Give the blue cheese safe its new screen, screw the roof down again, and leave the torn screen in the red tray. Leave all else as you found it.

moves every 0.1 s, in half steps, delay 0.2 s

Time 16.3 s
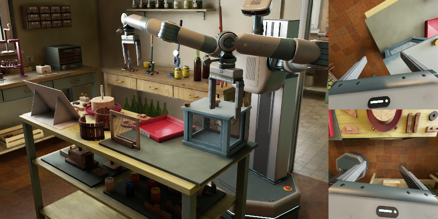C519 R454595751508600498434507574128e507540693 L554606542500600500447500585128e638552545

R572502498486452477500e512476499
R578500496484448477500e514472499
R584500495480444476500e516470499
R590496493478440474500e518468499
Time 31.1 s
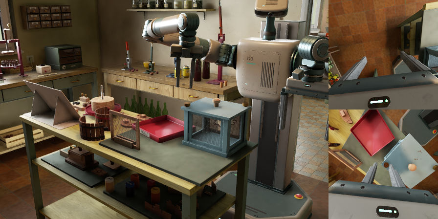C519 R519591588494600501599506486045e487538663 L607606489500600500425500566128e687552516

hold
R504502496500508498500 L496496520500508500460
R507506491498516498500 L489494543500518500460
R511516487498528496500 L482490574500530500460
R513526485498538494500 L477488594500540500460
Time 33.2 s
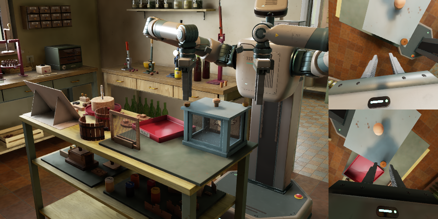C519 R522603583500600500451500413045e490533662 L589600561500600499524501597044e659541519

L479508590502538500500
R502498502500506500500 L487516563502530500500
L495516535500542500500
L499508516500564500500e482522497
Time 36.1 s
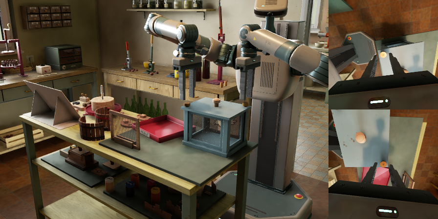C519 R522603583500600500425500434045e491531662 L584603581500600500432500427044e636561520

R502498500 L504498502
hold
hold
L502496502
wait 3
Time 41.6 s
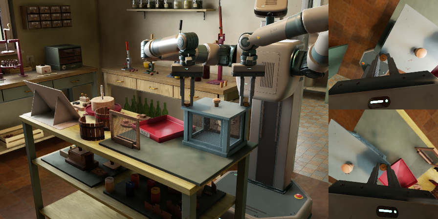C519 R522611583500600500400500498026e484561657 L584611581500600500401500488026e649514534

hold
R502498502500494500500 L500498500498494500500
hold
hold
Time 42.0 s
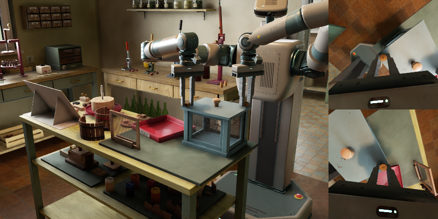C519 R522611583500600500403500476026e484562657 L584611581500600500406500465026e649512536

hold
R502498502500500500510 L502498500498500500510
hold
hold
hold
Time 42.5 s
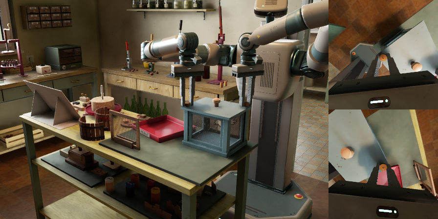C519 R522611583500600500403500476036e484562657 L584611581500600500407500464036e649511536

R502498502500514500500 L500500502500516500500
R502498500500542500500 L500500502500542500500
R502498500500574500500 L500500502500576500500
R502498500500604500500e502486500 L502498502500608500500
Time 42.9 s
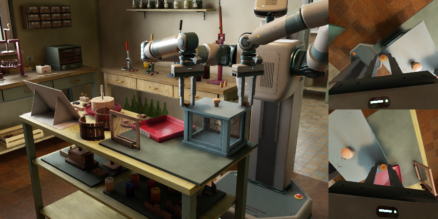C519 R522611583500600500402500479036e484562657 L584611581500600500405500469036e649512536

R502498502500622500500 L502498502500628500500
R500498502500632500500 L502498502500638500500e495552468
R500498502500634500500 L502500502500642500500
R500498502500636500500 L502500500500644500500
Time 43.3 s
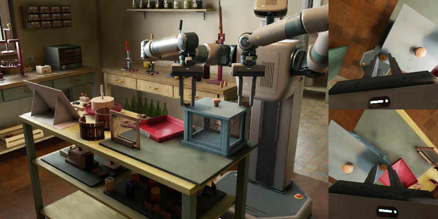C519 R522610583500600500407500536036e484560657 L584611581500600500404500528036e648520531

R502498502500636500500 L502500500500644500500e494550474
R502498502500636500500 L502498502500644500500
R502498502500636500500e502478504 L500498502500644500500
R502498502500636500500 L500498502498644500500
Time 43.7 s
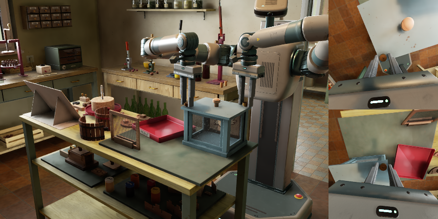C519 R522610583500600500459500591036e484557658 L584611581500600500455500589036e648528527

R502498502500636500500 L500498500498644500500
R502498500500636500500 L502498502498644500500e489546485
R500498500500636500500 L502500502500644500500
R500498502500636500500 L502500502500644500500
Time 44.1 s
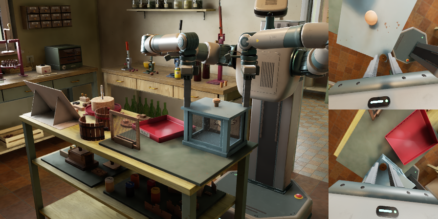C519 R522611583500600500534500594036e484554658 L584611581500600500535500594036e646536523

R502498502500636500500e502480504 L502498502500646500500e489542489
R502498502500636500500 L502498500498646500500
R502498502500636500500 L500498502498644500500
R502498502500636500500 L500500502498644500500
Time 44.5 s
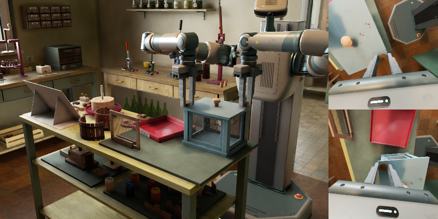C519 R522611583500600500590500543036e485550659 L584611581500600500593500538036e644543521

R502498502500636500500e506478504 L500500502500644500500e487542491
R500498502500636502500 L502500502500644500500
R502498502500636502500 L502498502500644500500
R502498502500636502500 L502498502500644500500
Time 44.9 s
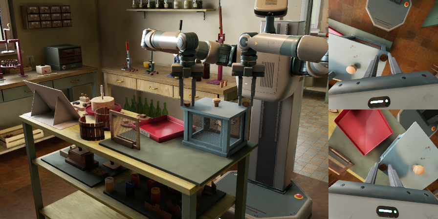C519 R522611583501600500594500467036e485547660 L584611581500600500591500458036e642549520

R502498500500636500500 L500498500500644500500e490538495
R500498500500636500500 L500500500500644500500
R500498502500636500500e508472503 L502500502498644500500
R502498502500636500500 L502498502500644500500
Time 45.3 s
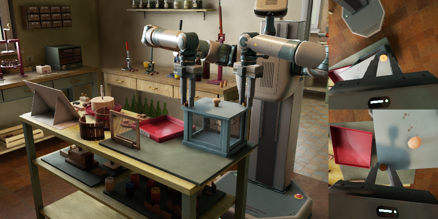C519 R522611583500600500544500410036e486543660 L584611581500600500531500405036e640556519

R502498502500636500500 L502498502500620500500
R502498502500636500500 L502498502500576500500
R500498502500614500500 L502500502500536500500
R502496502500572500500
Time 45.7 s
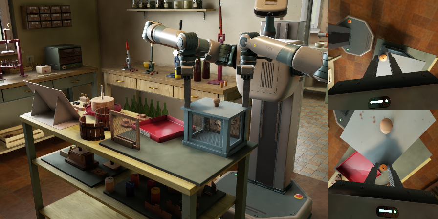C519 R522611583500600500469500405036e488538661 L584611581500600500457500410036e638561519

R502498502
hold
hold
hold
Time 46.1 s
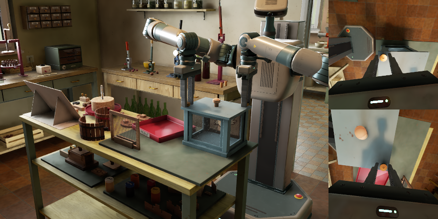C519 R522611583501600500433500425036e489536661 L584611581500600500449500414036e638562519

R500498502500500500479 L500498502500500500479
hold
R502498502
hold
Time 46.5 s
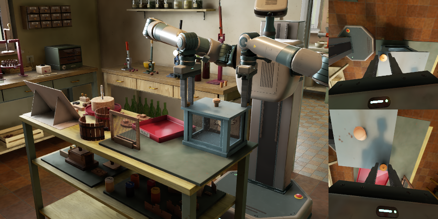C519 R522611583501600500433500426025e489536661 L584611581500600500449500414026e638562519

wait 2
R502498502500496500500 L502498502500496500500
R502498502500472500500 L502498502500472500500
R502498502500444500500 L502498502500442500500
R502498502500410500500e496518494 L502498502500410500500e510474501
R502498502500386500500 L502498502500386500500
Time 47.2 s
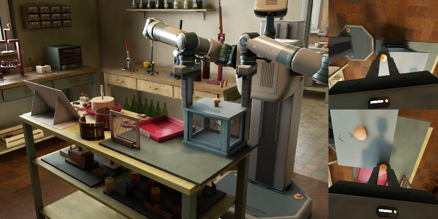C519 R522611583500600500439500421025e488537661 L584611581500600500456500410026e638561519

R502498502500372500500 L502498502500372500500
R500498500500366500500 L502498502500366500500
R500498500498366500500 L502498502500364500500e512464503
R500498500498364500500 L502498502500362500500
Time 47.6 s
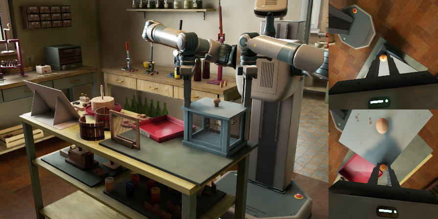C519 R522611583500600500498500400025e487541661 L584611581500600500518500402026e641555519

R502498500498364500500 L502498502500362500500
R502498500498364500500 L502498502500362500500
R502498500498364500500e496524494 L502498504500362500500e511462507
R502498500498364500500 L500498504500362500500
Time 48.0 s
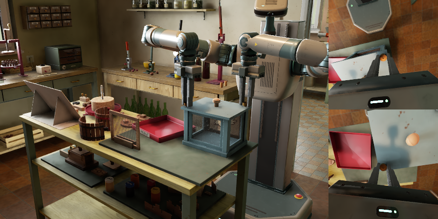C519 R522611583500600500569500427025e486546660 L584611581500600500582500443026e643549520

R502498500500364500500 L500498504500362500500
R502498500500364498500 L500498504500364500500
R502498500500364498500 L500498504500364500500e509460511
R502498500500362498500e498520494 L500498502500362500500
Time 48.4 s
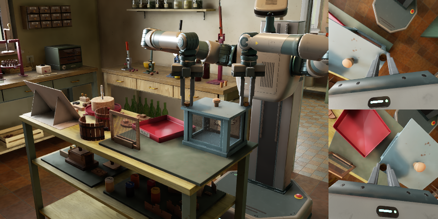C519 R522610583500600500600500496025e485549659 L584611581500600500598500518026e644543521

R504498500500362498500 L500498502500362500500
R504498500500362498500 L500498502500362500500
R504498500500364498500 L498498502500362500500
R504498500500364498500 L498498502500362500500e505460516
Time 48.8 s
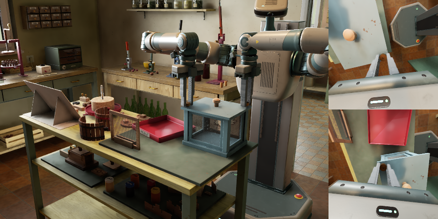C519 R522610583500600500574500568025e484552659 L584611581500600500557500582026e646536523

R504498500500364498500 L498498502500362500500
R504498502500364500500 L498498500500362500500
R504498502500364500500e499518492 L498498500500362500500e506456520
R504498502500364500500 L498498500500364500500
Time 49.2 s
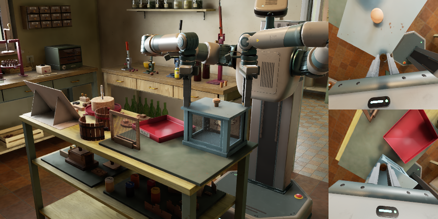C519 R522610583500600500505500600025e484556658 L584611581500600500482500598026e647529526

R504498502500362500500 L498498500500364502500
R504498502500362500500 L500498500498362502500
R504498502500362500500e502508494 L500498500498362500500e504452528
R504498502500364500500e502484502 L500498500498362500500
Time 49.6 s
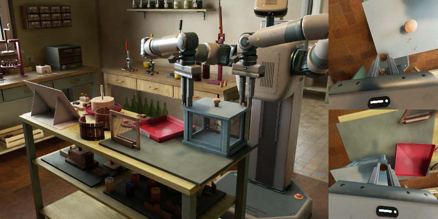C519 R522610583500600500434500575025e484559657 L584611581500600500418500557026e648521530

R502498502500364500500 L500498498498362500500
R502498502500370500500 L500498498498370500500
R502498502500406500500 L500498498498406500500
L500498498498448500500
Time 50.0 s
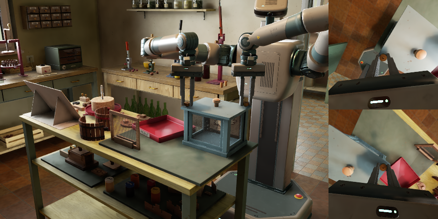C519 R522610583500600500400500507025e484558658 L584611581500600500402500483026e649513535

hold
hold
hold
hold
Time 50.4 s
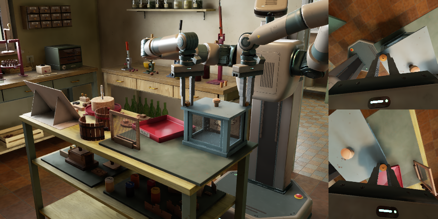C519 R522610583500600500403500476025e484559657 L584611581500600500412500452026e649511537

L502498502500500500500
hold
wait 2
R502498502500500500512 L502498502500502500510
hold
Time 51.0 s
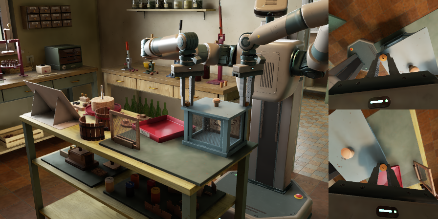C519 R522610583500600500403500475025e484559657 L584611581500600500412500452026e649511537

hold
L500500500500500500500
R502498502500510500500 L500500500500510500500
R502498502500536500500 L502498500498536500500
R502498502500566500500 L502498500498568500500
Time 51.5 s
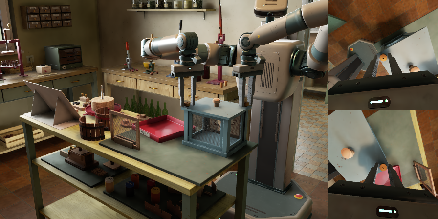C519 R522610583500600500403500476037e484559657 L584611581500600500412500453036e649511536

R502498502500598500500 L502498500498602500500
R502498500500618500500 L502498500500624500500e495550468
R502498500500630500500 L502498500500638500500
R502498502500634500500e504480500 L502498500500642500500
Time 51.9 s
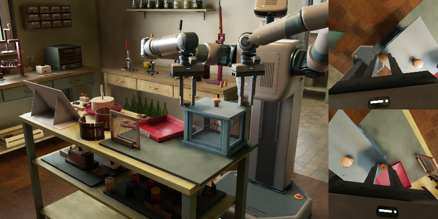C519 R522610583500600500401500515037e484558658 L584610581500600500400500491036e649517533

R502498502500636500500 L502500502500644500500
R500498502500636500500 L500500502500644500500e490550475
R500498502500636500500 L500500502500644498500
R500498502500636500500 L500498502498644500500
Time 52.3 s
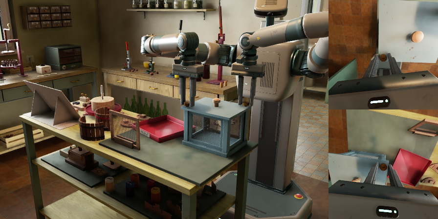C519 R522610583500600500439500579037e484554658 L584610581500600500425500566036e648525528

R502498502500636500500e504480502 L502498502498644500500
R502498500500638500500 L502498502500644500500
R502498500500638500500 L502500502500644500500e493546483
R502498500500636500500 L502500500500644500500
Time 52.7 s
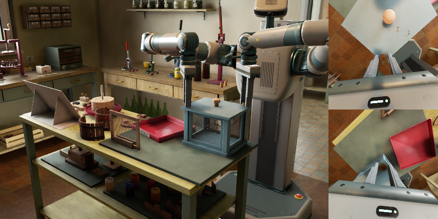C519 R522610583500600500511500599037e485551659 L584610581500600500497500600036e646533524

R502498502500636500500e504478504 L502498500498644500500
R502498502500636500500 L502498502498644500500
R500496502500636500500 L500498502500644500500
R500498502498636500500e506476504 L500500502500644500500e487544489
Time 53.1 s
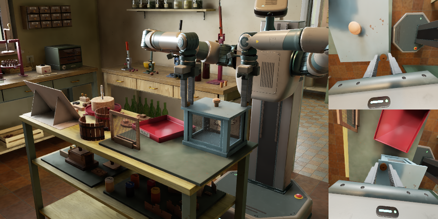C519 R522610583500600500578500562037e486547659 L584610581500600500571500570036e645540522

R500498502500636500500 L500500500500646500500
R502498502500636500500 L502500502498646500500
R502498502500636500500 L502498502498644500500
R502498502500636500500e510472501 L502498502500644500500e490540495
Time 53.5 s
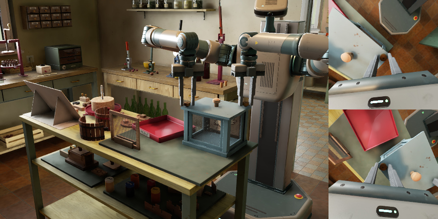C519 R522610583500600500599500490037e486543660 L584610581500600500600500495036e643547520

R502498502500638500500 L502498502500644500500
R502498502500638500500 L500498502500644500500
R502498502500636502500 L502500502500644500500
R502498502500636502500 L500500502500644500500e488538497
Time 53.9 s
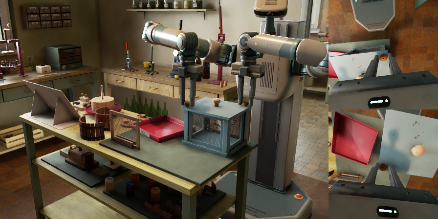C519 R522610583501600500563500423037e488538661 L584610581500600500564500423036e641554520

R500498502500636500500 L500500502500644500500
R500496500500636500500e514466499 L502498500500628500500
R500498502500636500500 L502498502500586500500
R502498502500620500500
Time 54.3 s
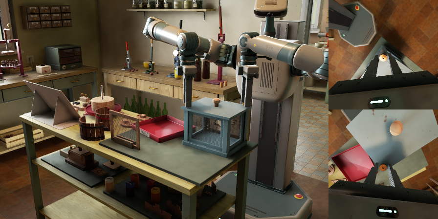C519 R522610583500600500491500400037e490533662 L584611581500600500487500401036e639560519

R502498502500580500500
R502498502500542500500
hold
hold
